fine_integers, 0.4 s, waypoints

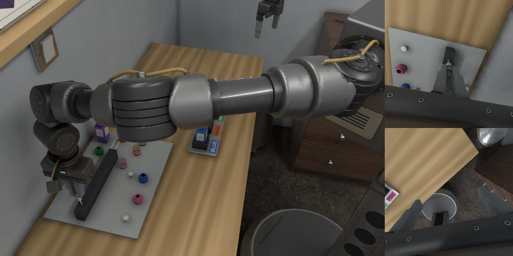R 541 -265 204, 0 0 -100, 0 -100 0, 110. L 483 657 105, 0 0 -100, 87 50 0, 10. Base. Camera -69 847 815, 48 -55 -68, -73 -68 3
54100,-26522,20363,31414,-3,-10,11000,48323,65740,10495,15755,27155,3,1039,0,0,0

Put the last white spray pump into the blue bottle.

54106,-26505,20367,31415,-3,-7,11000,48260,65809,13024,15761,27153,-4,27,6,0,-4
